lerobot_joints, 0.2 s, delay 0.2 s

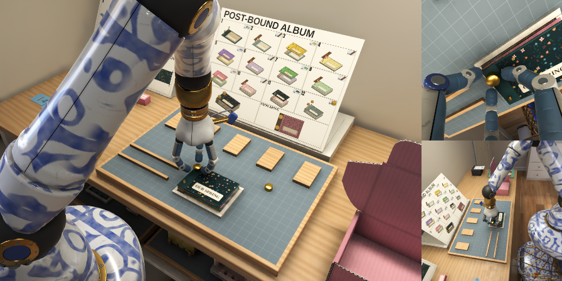R joints 36 38 47 118 -42 42 -167, 463 11 69, 1 0 -100, -91 -42 0, 31, tips 0 -23 146, 20 12 146, -21 11 147. Torso joints 529. Base. Camera -47 -367 658, 65 43 -63, 55 -83 0
{"j1.pos": 36.4, "j2.pos": 37.5, "j3.pos": 46.8, "j4.pos": 118.0, "j5.pos": -41.9, "j6.pos": 42.1, "j7.pos": -167.3, "grip.pos": 22, "thumb_x.pos": 0.0, "thumb_y.pos": -23.1, "thumb_z.pos": 146.2, "index_x.pos": 20.2, "index_y.pos": 12.0, "index_z.pos": 146.4, "middle_x.pos": -20.6, "middle_y.pos": 11.5, "middle_z.pos": 146.9, "t1.pos": 529.2, "forward.pos": 0.0, "left.pos": 0.0, "turn_left.pos": 0.0}

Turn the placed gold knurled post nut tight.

{"j1.pos": 38.0, "j2.pos": 38.1, "j3.pos": 48.6, "j4.pos": 118.5, "j5.pos": -43.4, "j6.pos": 42.2, "j7.pos": -158.1, "grip.pos": 15, "thumb_x.pos": 0.0, "thumb_y.pos": -19.1, "thumb_z.pos": 146.2, "index_x.pos": 16.1, "index_y.pos": 9.0, "index_z.pos": 146.4, "middle_x.pos": -15.6, "middle_y.pos": 8.5, "middle_z.pos": 145.9, "t1.pos": 530.1, "forward.pos": 0.0, "left.pos": 0.0, "turn_left.pos": 0.0}
